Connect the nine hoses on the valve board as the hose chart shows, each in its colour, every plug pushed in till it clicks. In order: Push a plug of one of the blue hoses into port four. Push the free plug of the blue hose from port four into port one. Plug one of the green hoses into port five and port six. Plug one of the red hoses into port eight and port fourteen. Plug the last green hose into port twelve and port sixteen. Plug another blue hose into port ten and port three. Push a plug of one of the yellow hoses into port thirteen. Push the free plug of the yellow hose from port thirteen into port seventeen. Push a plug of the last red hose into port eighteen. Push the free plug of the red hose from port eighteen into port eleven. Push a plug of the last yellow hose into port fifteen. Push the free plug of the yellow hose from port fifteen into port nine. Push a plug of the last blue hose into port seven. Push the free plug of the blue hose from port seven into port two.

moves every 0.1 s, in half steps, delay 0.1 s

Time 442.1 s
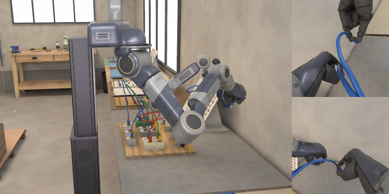C514 R595592602494579561599498514002t512534624i516557626m507545563r490543556l478543550e534590507 L596603629501600501404501529000t513464623i517442625m507455563r490457556l478458551e512603644

R510494537524514505500t508532485i506467483e497516527 L500430557474454505500t507479491i503520491m500499499
R505498516511508502500t508531486i505468484 L500444544481466501500t506487496i501512496r500500499l500499499
Rt508524491i504476490m500500499r499501499 L498460531488482501500
Rt507517494i503482493 L498478514496492501500i501513495
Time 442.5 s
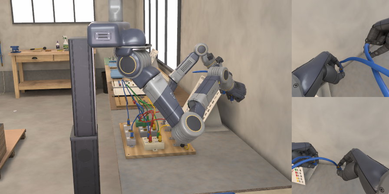C514 R598590609497569572600500504001t510535624i516557626m507545563r490543556l478543550e535594513 L596589640501599483400501499002t515465624i517441625m507454562r490457555l478458550e520599646

L498494504l500500501
hold
Rm500500501
hold
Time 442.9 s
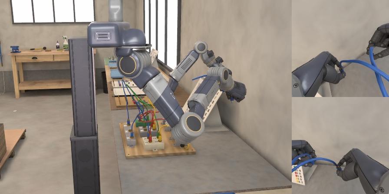C514 R598590609497569572600500504002t511534624i517558626m507545562r489544555l478543550e534594513 L596588641501598482400500496003t517466624i516442625m507454562r490457555l478458551e521597646

hold
hold
hold
hold
